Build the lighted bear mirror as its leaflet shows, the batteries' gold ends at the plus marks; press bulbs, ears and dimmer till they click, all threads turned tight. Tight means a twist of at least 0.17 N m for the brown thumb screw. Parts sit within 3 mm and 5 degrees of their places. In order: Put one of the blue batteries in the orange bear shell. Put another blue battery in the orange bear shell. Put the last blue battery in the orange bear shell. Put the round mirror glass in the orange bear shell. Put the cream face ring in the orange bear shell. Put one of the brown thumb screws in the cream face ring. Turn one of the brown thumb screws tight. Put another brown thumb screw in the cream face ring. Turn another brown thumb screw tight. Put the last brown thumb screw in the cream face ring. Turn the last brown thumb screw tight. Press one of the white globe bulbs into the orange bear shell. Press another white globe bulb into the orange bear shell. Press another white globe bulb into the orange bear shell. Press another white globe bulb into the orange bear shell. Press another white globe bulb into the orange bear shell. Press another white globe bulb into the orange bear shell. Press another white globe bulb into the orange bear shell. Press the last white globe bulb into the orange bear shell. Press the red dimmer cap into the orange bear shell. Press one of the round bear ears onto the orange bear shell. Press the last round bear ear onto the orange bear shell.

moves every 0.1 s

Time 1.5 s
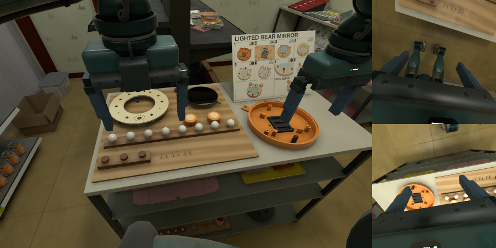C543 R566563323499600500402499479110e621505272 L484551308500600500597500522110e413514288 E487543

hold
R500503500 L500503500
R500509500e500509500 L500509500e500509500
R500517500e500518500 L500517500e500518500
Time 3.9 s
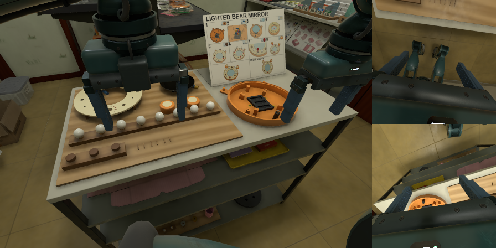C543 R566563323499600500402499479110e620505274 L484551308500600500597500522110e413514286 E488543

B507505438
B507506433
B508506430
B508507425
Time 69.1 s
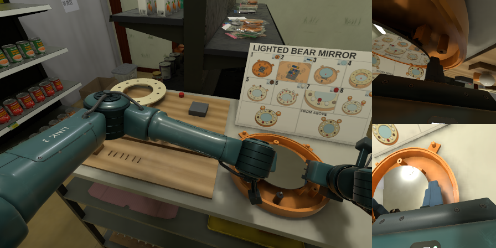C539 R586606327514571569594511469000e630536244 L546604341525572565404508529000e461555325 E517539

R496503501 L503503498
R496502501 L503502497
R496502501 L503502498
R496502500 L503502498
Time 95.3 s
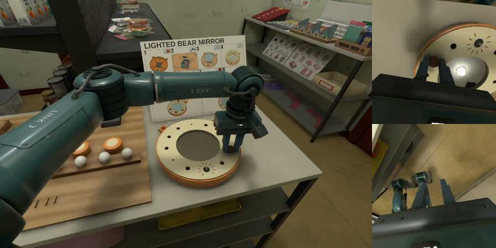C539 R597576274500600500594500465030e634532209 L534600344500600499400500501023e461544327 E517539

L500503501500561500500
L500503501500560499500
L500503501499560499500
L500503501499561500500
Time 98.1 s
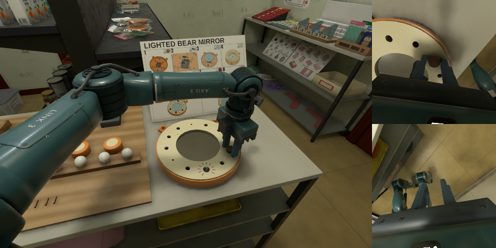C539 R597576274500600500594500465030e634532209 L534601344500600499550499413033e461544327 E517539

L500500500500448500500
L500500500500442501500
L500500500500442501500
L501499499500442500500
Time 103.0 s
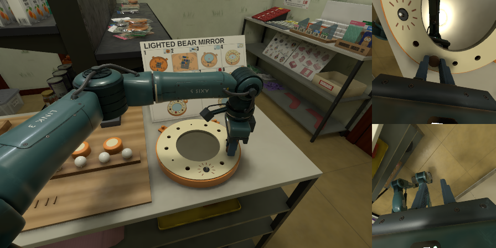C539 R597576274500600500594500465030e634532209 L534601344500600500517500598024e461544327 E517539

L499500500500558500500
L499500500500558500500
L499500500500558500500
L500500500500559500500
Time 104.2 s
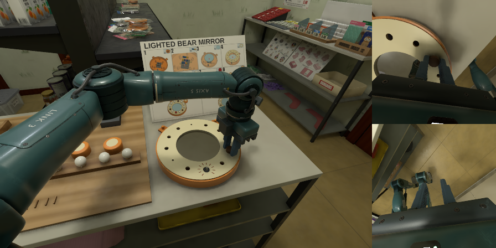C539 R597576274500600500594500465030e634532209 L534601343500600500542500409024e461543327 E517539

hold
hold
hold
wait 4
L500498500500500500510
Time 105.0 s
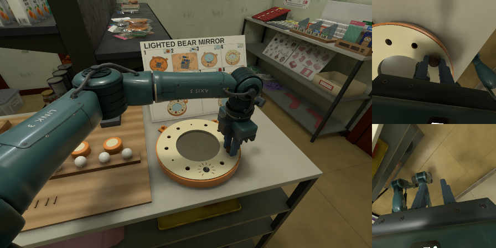C539 R597576274500600500594500465030e634532209 L534601343500600500537500407024e461543327 E517539

hold
hold
hold
L500501500499487500500
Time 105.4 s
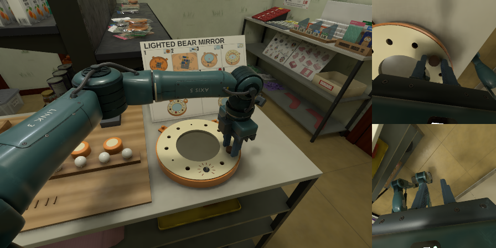C539 R597576274500600500594500465030e634532209 L534600344500600500539500408034e461543327 E517539

L500501500500463500500
L500501500500446501500
L500500500500441501500
L500500500500440500500
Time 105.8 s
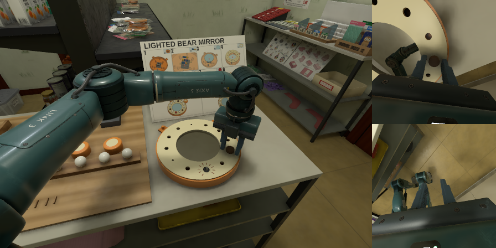C539 R597576274500600500594500465030e634532209 L534600344500600499593500462034e461543327 E517539

L500500500500439500500
L500500500500440500500
L500500500500439500500e499498500
L500500500501440500500
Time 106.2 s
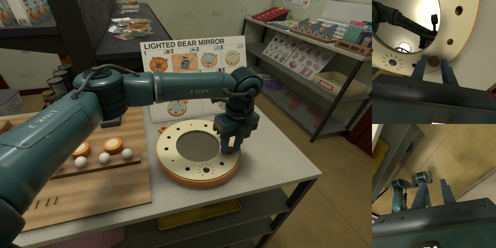C539 R597577274500600500594500465030e634532209 L534601344500600499587500549034e461544327 E517539

L500500500500440501500
L500501499500440500500
L500500500500440500500
L500500500500440500500
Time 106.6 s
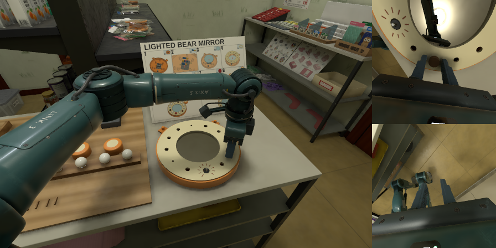C539 R597577274500600500594500465030e634532209 L534601344500600499516501599034e461545327 E517539

L500500500500440501500
L500500500500440501500
L500500500501440500500
L500500500501440500500e499497501
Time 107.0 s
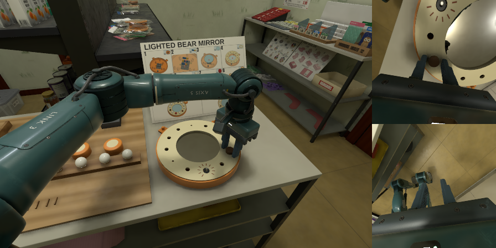C539 R597577274500600500594500465030e634532209 L534601343500600500434500575034e461545327 E517539

L500500500500439500500
L500499500500439500500
L500499500500440500500
L500501500500440501500
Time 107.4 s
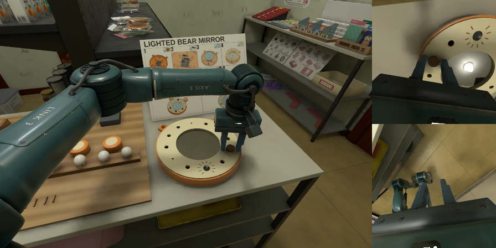C539 R597574274500600500594500465030e634531210 L534599344500600500400500494034e461542327 E517539

L500501500500440501500
L500500500500454500487
L500500500500477500500
L500500500
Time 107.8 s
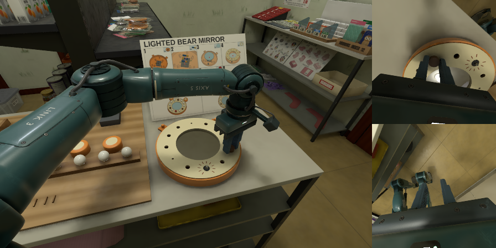C539 R597575274500600500594500465030e634531209 L534599344500600499417500444024e461542327 E517539

L500500500500500500495
L500500500500514500500
L500500500500537500500
L500500500500554500500
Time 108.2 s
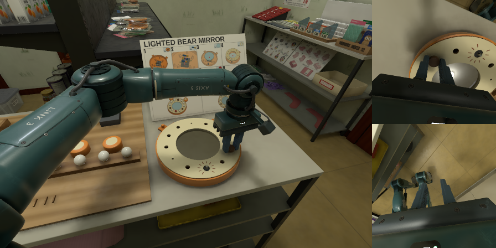C539 R597575274500600500594500465030e634531209 L534599344500600500403500476024e461542327 E517539

L500500500500560500500
L500500500500561500500
L500500500499560500500
L500500500499561500500
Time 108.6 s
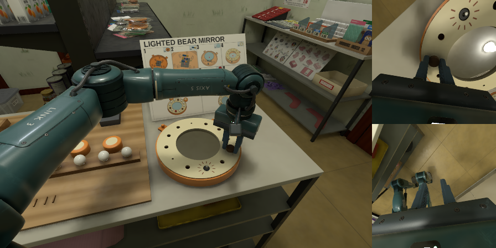C539 R597575274500600500594500465030e634531209 L534599344500600499421500561024e461542327 E517539

L500500500500560499500
L500500500500560499500
L500500500499561499500
L500500500499561500500
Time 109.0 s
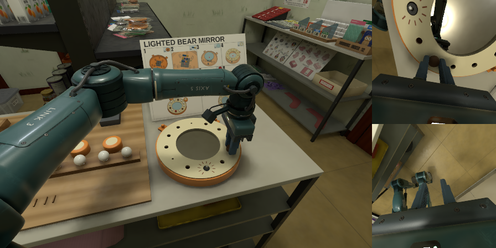C539 R597575274500600500594500465030e634531209 L534599344500600499499501600024e461542327 E517539

L500500500500560500500
L500500500500560500500
L500500500499561500500
L500500500499561500500
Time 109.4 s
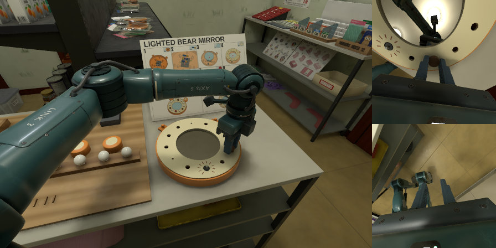C539 R597575274500600500594500465030e634531209 L534599344500600499577501564024e461542327 E517539

L500500500499560499500
L500500500500560499500e498497500
L500500500500560500500
L500500500500560500500
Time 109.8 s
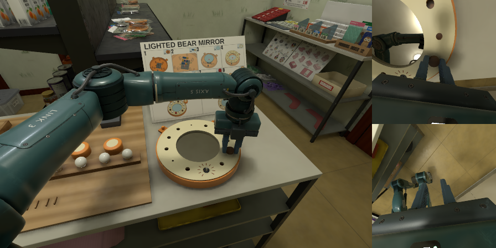C539 R597577274500600500594500465030e634532209 L534601344500600499598500480024e461543327 E517539

L500500500500561500500
L500500500500561500500
L500500500500560500500
L500500500500547500500
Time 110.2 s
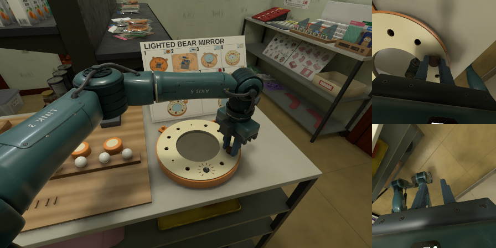C539 R597577274500600500594500465030e634532209 L534601344500600500547500412024e461543327 E517539

L500500500499523500500
hold
hold
L500500500500500499500
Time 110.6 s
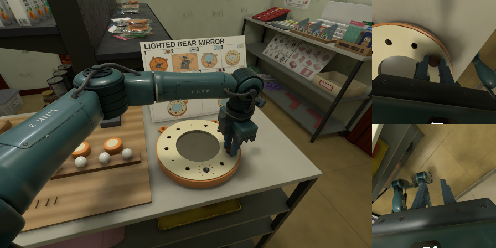C539 R597576274500600500594500465030e634532209 L534601344500600499537500407024e461543327 E517539

hold
L500500500500500500510
hold
hold
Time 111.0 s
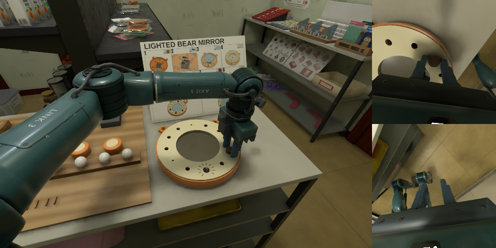C539 R597576274500600500594500465030e634532209 L534601344500600500537500407034e461543327 E517539

hold
L500500500500486500500
L500500500500463500500
L500500500500446500500
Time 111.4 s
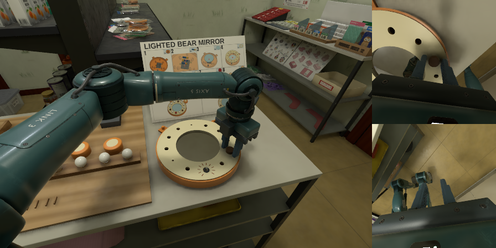C539 R597576274500600500594500465030e634532209 L534601343500600499567500426034e461543327 E517539

L500500500500440500500
L500500500500440500500
L500500500500440500500
L500500500500439500500
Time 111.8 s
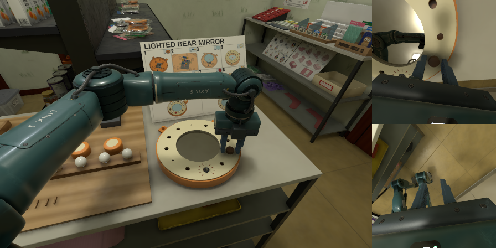C539 R597576274500600500594500465030e634532209 L534601344500600499600500506034e461544327 E517539

L500500500500440501500
L500500500500440501500
L500500500500440500500
L500500500501440500500
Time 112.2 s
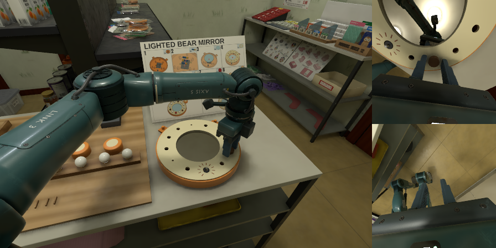C539 R597576274500600500594500465030e634532209 L534601344500600499558501581034e461544327 E517539

L500500500500439500500
L500500499500439500500
L499500500500440500500e501497501
L500500500500440501500
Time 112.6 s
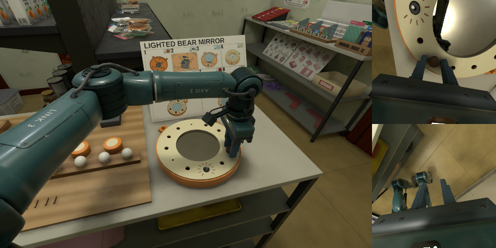C539 R597576274500600500594500465030e634531209 L534600344500600499472501596034e461543327 E517539

L500500500500440501500
L500500500500440500500
L500500500501440500500
L500500500500440501500
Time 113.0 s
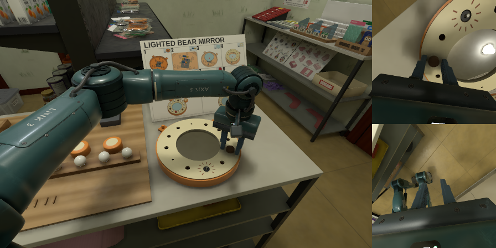C539 R597575274500600500594500465030e634531209 L534600343500600499408500538034e461542327 E517539

L500500500500440501500
L500501500500440500500
L500501500501440500500
L500500500500453500487
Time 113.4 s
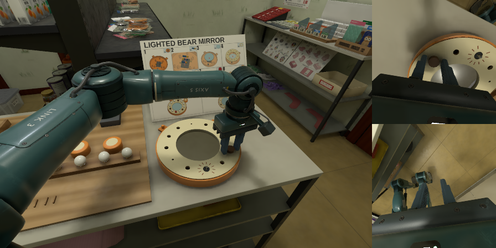C539 R597575274500600500594500465030e634531209 L534600344500600500411500454034e461543327 E517539

L500500500500477500500
L500500500500494500500
hold
L500500500500513500495
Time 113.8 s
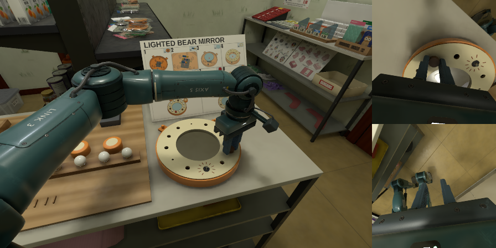C539 R597575274500600500594500465030e634531209 L534600343500600499416500446024e461543327 E517539

L500500500500537500500
L500500500500554500500
L500500500500559500500
L500500500500561500500
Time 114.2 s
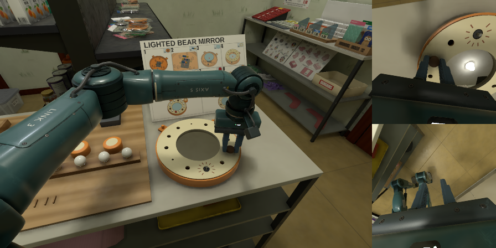C539 R597575274500600500594500465030e634531209 L534600343500600499402500520024e461543327 E517539

L500500500500561500500
L500500500500561500500
L500500500500560500500
L500500500500560500500
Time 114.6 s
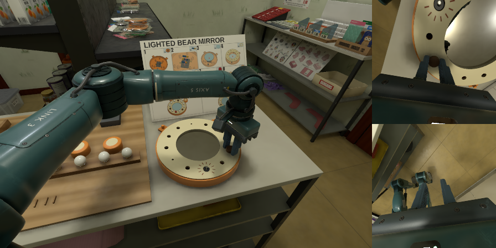C539 R597575274500600500594500465030e634531209 L534600343500600500455500589024e461543327 E517539

L500500500499560500500
L500500500499561499500
L500500500499560499500
L500500500499560500500
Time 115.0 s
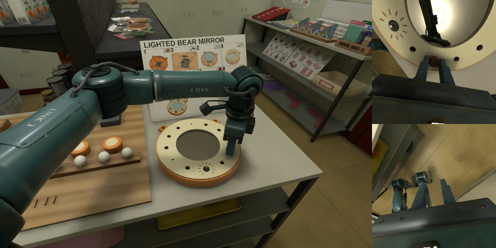C539 R597575274500600500594500465030e634531209 L534600344500600499542500591024e461543327 E517539

L500500500500560500500
L500500500500560500500
L500500500499560500500
L500500500499560500500
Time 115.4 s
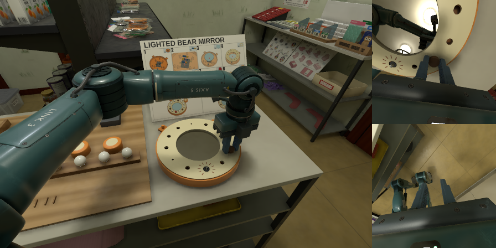C539 R597575274500600500594500465030e634531209 L534600344500600499597500524024e461543327 E517539

L500500500500561500500
L500500500500560499500
L500500500500561499500
L500500500500560500500
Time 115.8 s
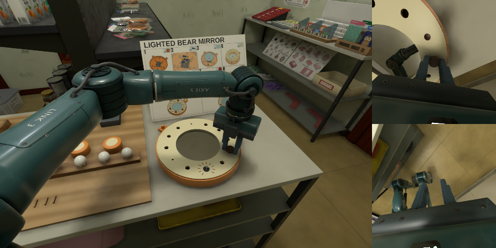C539 R597575274500600500594500465030e634531209 L534600344500600500579500439024e461543327 E517539

L500500500500561500500
L500500500499547500500
L500500500499523500500
L500500500500506500500
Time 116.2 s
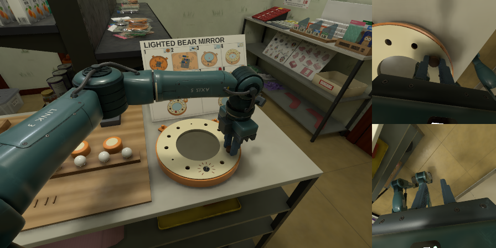C539 R597575274500600500594500465030e634531209 L534600344500600499537499407024e461543327 E517539

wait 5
L499501500
hold
hold
L499501500500500500510
hold
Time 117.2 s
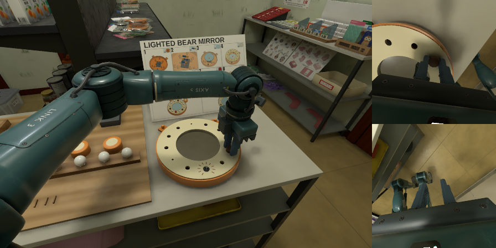C539 R597575274500600500594500465030e634531209 L534600344500600499537499407028e461543327 E517539

L500500500
hold
L501500500500487500500
L500500500500463500500
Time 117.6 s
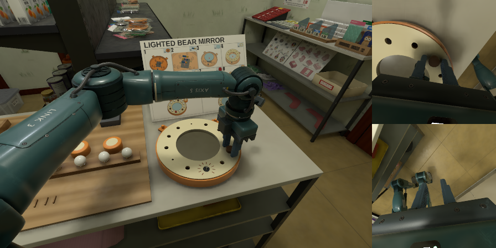C539 R597575274500600500594500465030e634531209 L534600344500600499544499410034e461543327 E517539

L500500500500446500500
L500500500500440500500
L500500500500440501500
L500500500500440501500
